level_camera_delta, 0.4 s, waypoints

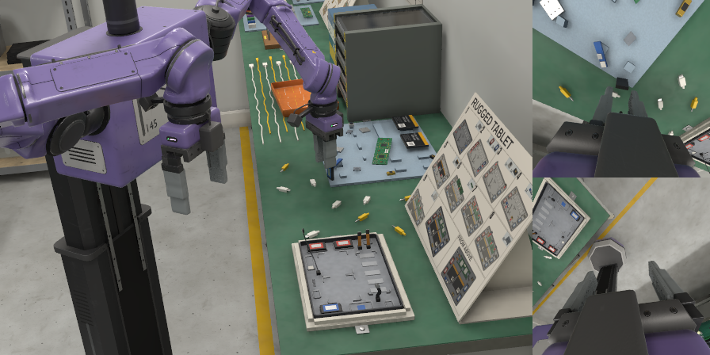R -148 549 1023, 0 100 0, -49 0 -87, 94. L 77 818 1631, 0 100 0, 45 0 -89, 31. Base. Camera 882, -4 46 88, 100 8 0

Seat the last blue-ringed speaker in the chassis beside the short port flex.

R500500500 L500515499500500500500 B500500500
